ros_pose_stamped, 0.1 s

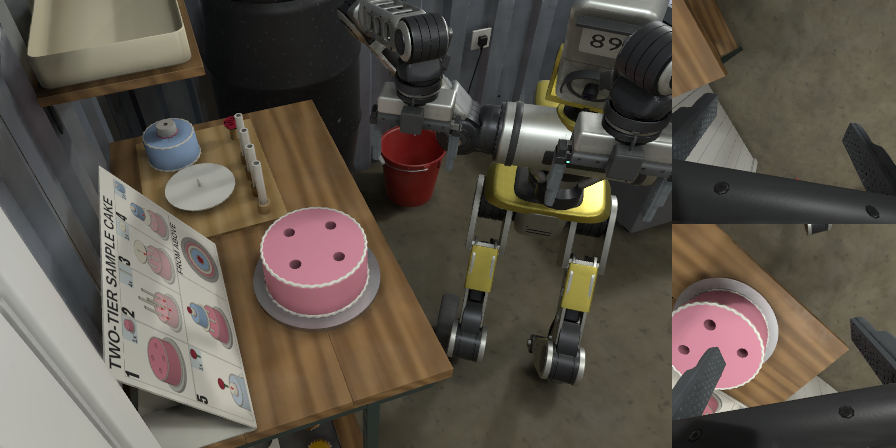R 291 -281 280, 0 0 -100, 0 100 0, 110. L 404 -14 344, 0 0 -100, 0 100 0, 110. Base. Camera 1000 -175 862, -66 -23 -72, -29 96 -4
right_pose: {position: {x: 0.2906, y: -0.2806, z: 0.2805}, orientation: {x: 0.000, y: 1.000, z: 0.001, w: 0.000}}
right_gripper: {position: 0.1100}
left_pose: {position: {x: 0.4039, y: -0.0140, z: 0.3443}, orientation: {x: 0.000, y: 1.000, z: -0.001, w: 0.000}}
left_gripper: {position: 0.1100}
base: {forward: 0.0000, left: 0.0000, turn_left: 0.000}

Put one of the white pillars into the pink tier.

right_pose: {position: {x: 0.2900, y: -0.2807, z: 0.2806}, orientation: {x: 0.000, y: 1.000, z: 0.000, w: 0.000}}
left_pose: {position: {x: 0.4032, y: -0.0142, z: 0.3446}, orientation: {x: 0.000, y: 1.000, z: -0.001, w: 0.001}}
base: {forward: 0.0463, left: -0.0014, turn_left: -0.075}
